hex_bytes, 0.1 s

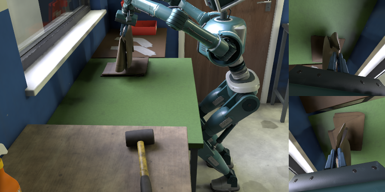R -116 479 1890, -31 94 -16, 95 31 -3, 8. L -136 476 1641, -27 94 21, -95 -29 7, 7. Base. Camera 1565, -2 47 88, 100 4 0

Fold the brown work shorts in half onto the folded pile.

84678A8258687F77ECF647D286F83979E7EA810F31800800800
